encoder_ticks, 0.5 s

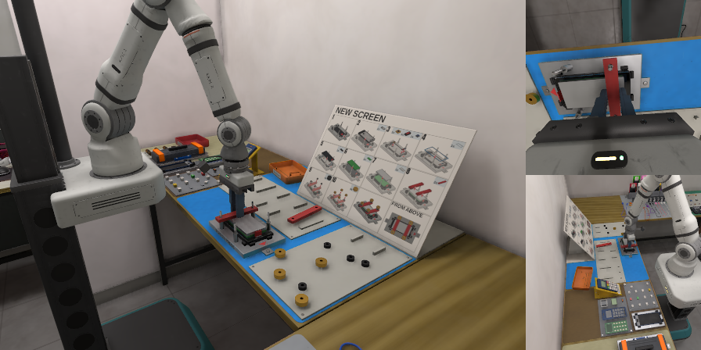R joints 53 32 129 -3 20 -51, 293 -319 872, -3 1 -100, -1 100 1, 21. Torso joints 543. Base. Camera -90 -1068 1305, 49 79 -37, 84 -54 -3
2656,2411,3516,2019,2279,1463,21,543,0,0,2048

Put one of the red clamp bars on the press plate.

2656,2413,3514,2014,2282,1468,33,543,0,0,2048
